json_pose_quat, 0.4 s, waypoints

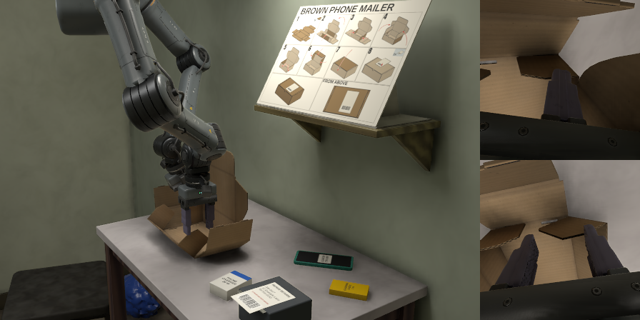R 234 -138 92, 0 0 -100, -93 -37 0, 58. L 241 108 82, 39 12 -91, 88 26 41, 0. Base. Camera 140 -1406 616, 16 95 -25, 99 -16 0
{"right": {"position": [0.234, -0.138, 0.092], "rotation": [0.000, -0.828, 0.561, 0.000], "gripper": 0.058}, "left": {"position": [0.241, 0.108, 0.082], "rotation": [0.125, 0.586, 0.783, 0.167], "gripper": 0.000}, "base": [0.000, 0.000, 0.000]}

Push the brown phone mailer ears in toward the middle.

{"right": {"position": [0.258, -0.127, 0.089]}, "left": {"position": [0.242, 0.108, 0.075], "rotation": [0.124, 0.586, 0.784, 0.164]}}
